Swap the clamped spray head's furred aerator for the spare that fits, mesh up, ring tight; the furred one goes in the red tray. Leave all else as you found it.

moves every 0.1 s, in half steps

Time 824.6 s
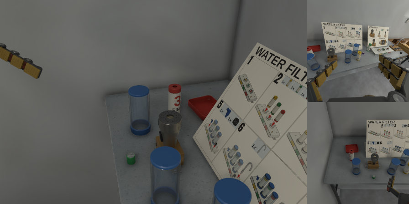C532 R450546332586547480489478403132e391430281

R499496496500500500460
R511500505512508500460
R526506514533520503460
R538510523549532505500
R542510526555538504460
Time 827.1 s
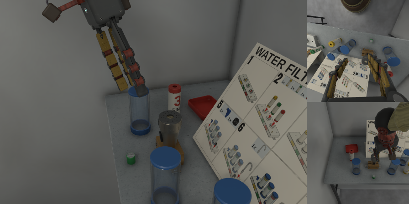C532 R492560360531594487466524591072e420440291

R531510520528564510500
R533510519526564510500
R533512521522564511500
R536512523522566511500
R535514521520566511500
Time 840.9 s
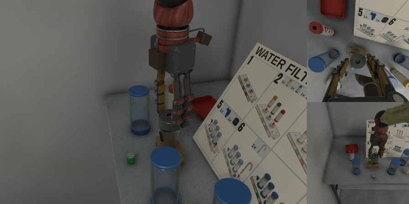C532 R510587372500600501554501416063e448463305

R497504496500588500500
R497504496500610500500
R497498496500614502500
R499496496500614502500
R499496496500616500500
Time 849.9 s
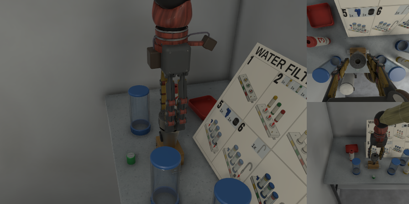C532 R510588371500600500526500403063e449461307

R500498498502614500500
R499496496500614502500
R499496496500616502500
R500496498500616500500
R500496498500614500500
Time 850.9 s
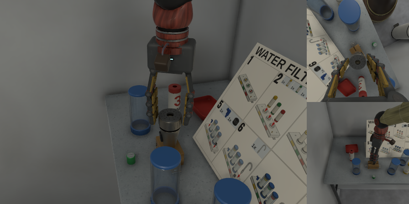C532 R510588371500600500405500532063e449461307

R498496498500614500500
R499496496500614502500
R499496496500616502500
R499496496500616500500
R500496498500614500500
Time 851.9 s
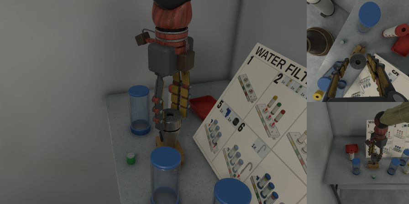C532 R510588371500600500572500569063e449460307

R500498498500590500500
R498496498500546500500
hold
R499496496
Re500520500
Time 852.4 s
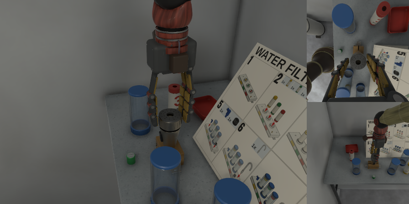C532 R510588372500600500594500535063e449460307

hold
hold
hold
R500496498502500500460
R500496498502500500460
R499496496500500500460
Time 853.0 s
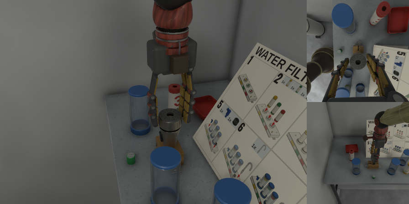C532 R510588372500600501594500535063e449461306

hold
hold
R498496498500500500460
R498496498500500500460
R498496498500500500490
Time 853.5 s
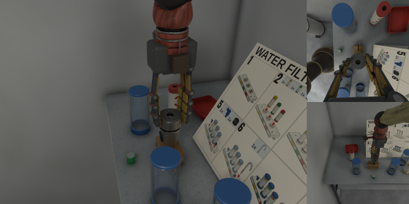C532 R510588371500600500594500535052e449461307

R498496498500500500490
R498496498500500500490
R498494498502476500500
R498492498502432500500
R498490498500398500500
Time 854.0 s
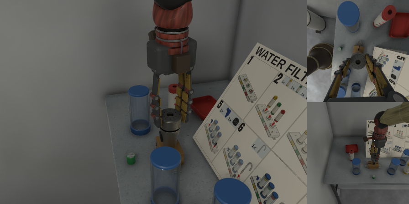C532 R510588371500600500585500553052e449461307

R498488498500386500500
R498488498502384500500
R498488498502384500500
R498488498502384500500
R498488498502384500500
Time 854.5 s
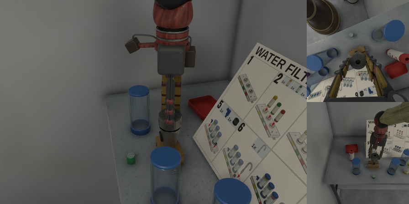C532 R510588371500600500499500600052e449460306

R498488498502384500500
R498488498502382500500
R498488498502382500500
R498488498502384500500
R498488498500384500500
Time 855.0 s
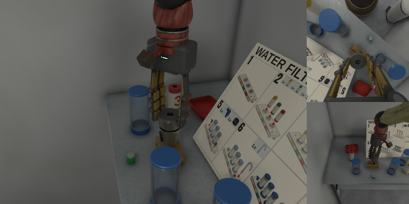C532 R510588371500600500420500559052e449460306

R497488496500384500500
R497488496500384500500
R497488496500384500500
R497488496500384498500
R497488496500384498500
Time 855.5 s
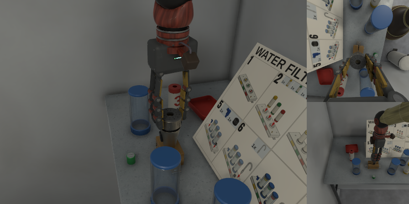C532 R510588372500600500412500453052e449460306

R497488496502382498500
R497486496502382498500
R497486496502384498500
R497486496502384500500
R497486496502384500500
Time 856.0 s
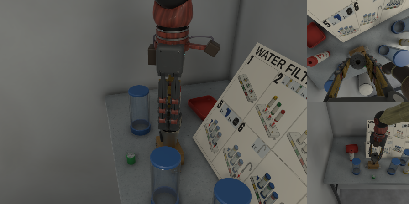C532 R510588372500600500495500400052e449460306

R497486496502384500500
R497488496502408500500
R499490496502452500500
R502498498500486500500
hold
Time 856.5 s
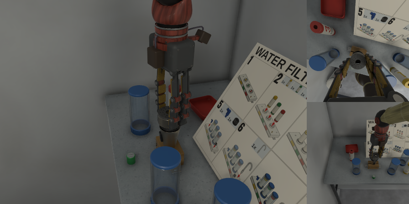C532 R510586371500600500554500416052e449459306

hold
hold
R497472496
R496452501
R489438520500496500500
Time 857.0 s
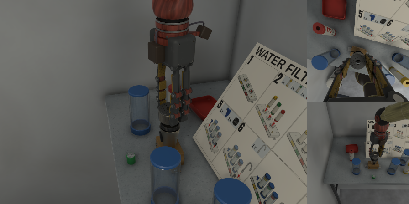C532 R510582372500600501554500416052e448457305

R477448540500492500500
R464462572500488500500
R455478593500486500500
R448492604500486500500
R449494606500486500500
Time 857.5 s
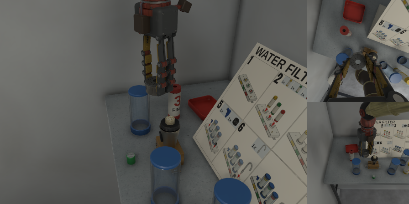C532 R501575391500600499562499422052e443460315

R448496603502486500500
R450494602502486502500
R451500596502488502500
R456510589502490500500
R463538576504492499500
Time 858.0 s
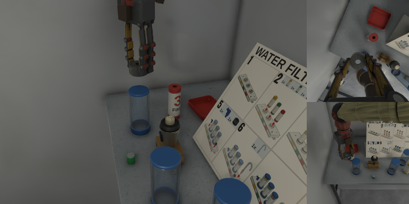C532 R489576418500600499571499429052e439474330

R469564563504492499500
R478590542
R484604529502498500500
R492608513
R495602505
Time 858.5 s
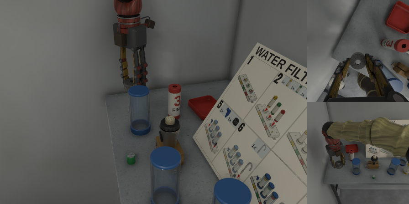C532 R484599430500600499573499432052e439494340

R498580498
R499554496
R501532496
R499522494
R499512496
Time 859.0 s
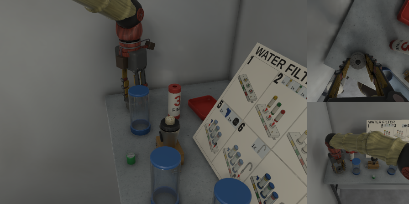C532 R484613430500600500573500432052e439503342

hold
hold
hold
R499496496500500500512
hold
Re500532500
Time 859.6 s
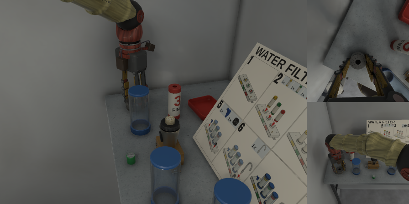C532 R484614430500600500573500432052e439504342

hold
hold
hold
hold
hold
R497482496
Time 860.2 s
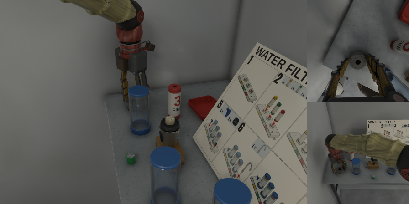C532 R484614430500600500573500432064e439505342

R497456496
R499424494502500500472
R501398490
R504384485500502500500
R507382481
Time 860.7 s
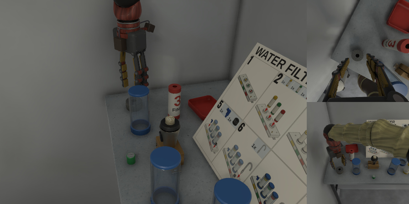C532 R484596429501600501573500431057e438491339

R512390470498504500500
R518394457498506500500
R528408439498508502500
R535428420500510502500
R541458405500512500500
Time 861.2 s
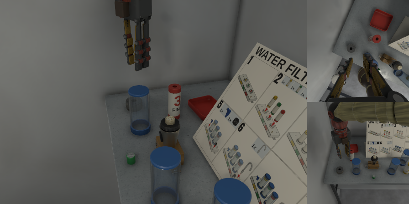C532 R489572417500600501569500427036e439471328

R546484398498512500500
R548506398498514500500
R546522398498514500500
R544528399498514500500
R544530399498516500500
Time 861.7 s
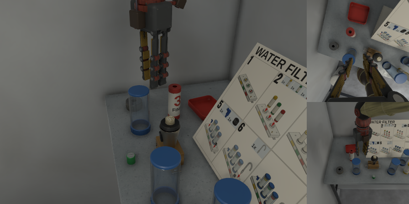C532 R501574391500600501560500420036e443460314

R543530405500516500500
R538530414500514500500
R531530433498510498500
R520530455498506498500
R509528477
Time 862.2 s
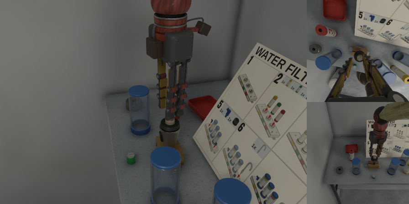C532 R510583372500600500551500414036e448458306

R503528490500502500500
R499520496
R500508498
hold
hold
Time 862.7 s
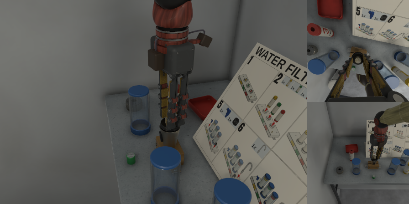C532 R510588372500600500550500413036e449460307

R499496496500500500464
hold
hold
hold
hold
hold
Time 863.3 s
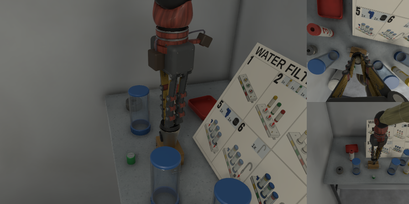C532 R510588371500600500550500413021e449460307

hold
hold
R500492498
R500474498
R500456500
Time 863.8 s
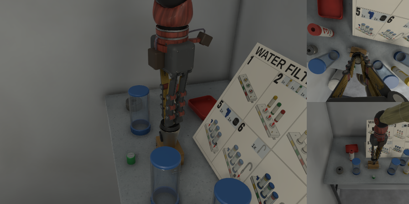C532 R510588371500600500550500413020e449460306

R505450507502500498500
R513460522503498495500
R532482550507498493500
R547502576511498492500
R555520589513498490500
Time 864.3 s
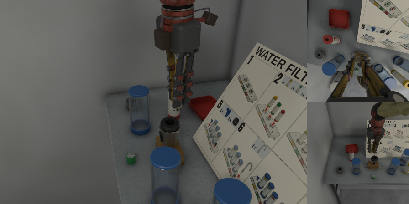C532 R516580381504600504551501414020e450462309

R558526591516496486500
R555530589518496485500
R555530589518498485500
R555532589518498485500
R555536587518498485500
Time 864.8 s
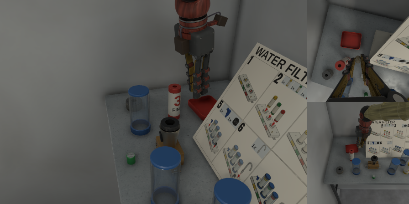C532 R531588405514598516553506416020e456480320

R553538583516498486500
R547538574514498488500
R534536554511498490500
R519532532
R506516511506500497500
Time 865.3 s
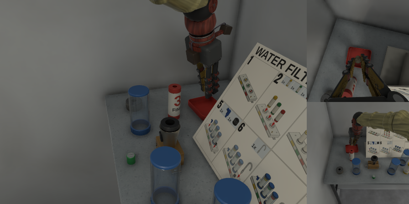C532 R542599422521594525555509417020e461501327

R500502500
hold
hold
R499520496
R499542496
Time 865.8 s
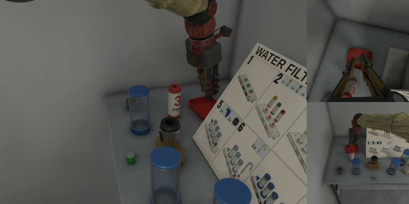C532 R542601422522594526555510417020e461502328

R497552494
R499540496
R497524496
R497514494
hold
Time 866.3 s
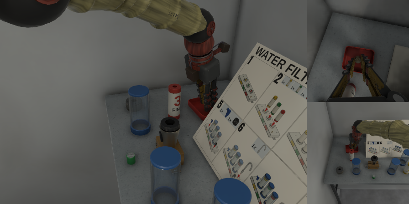C532 R542611422522594526555510417020e462509328

hold
hold
R497496496500500500514
hold
hold
hold
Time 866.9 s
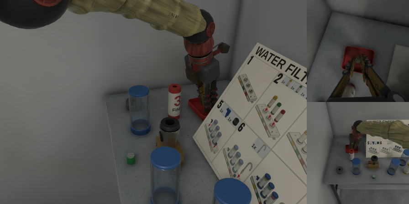C532 R542611422522594526555510417020e462509328

hold
hold
hold
hold
R497492494500500500504
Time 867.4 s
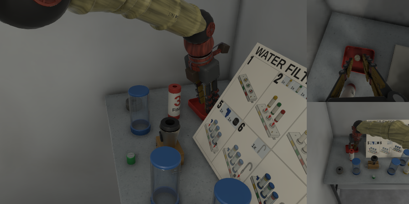C532 R542612422522594526555510417034e462509328

R495472491
R492444487
R485414480498500502500
R476400471495502505500
R462402459493502505500
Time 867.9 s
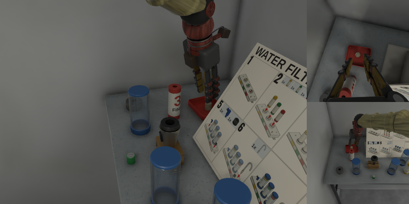C532 R540597419521595525555510417038e460495326

R452410448491500507500
R440424438491500509500
R435436431491500509500
R429452425489500510500
R426462422489500510500
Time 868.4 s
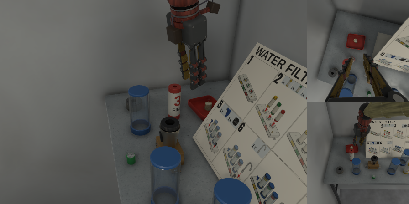C532 R525579404516597519554507416038e451469317

R422474420489500510500
R421482418489500510500
R421490418487500510500
R421498418487500510500
R422512420489500510500
